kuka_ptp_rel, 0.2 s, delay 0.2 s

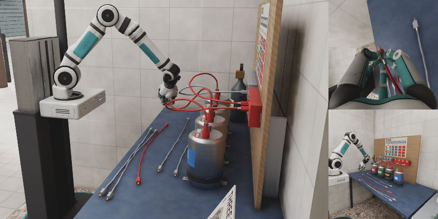R joints -19 30 107 49 56 59, 492 315 147, -22 58 -78, 21 -76 -62, 12, tips 0 -13 145, 12 -4 146, 9 12 146, -9 12 146, -13 -4 146. Torso joints 605. Base. Camera 867 -1380 635, -21 93 -29, 97 23 0

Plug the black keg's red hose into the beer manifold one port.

PTP_REL {A1 6.05, A2 -8.97, A3 9.28, A4 2.20, A5 -2.67, A6 3.15}
GRIP(0.0)
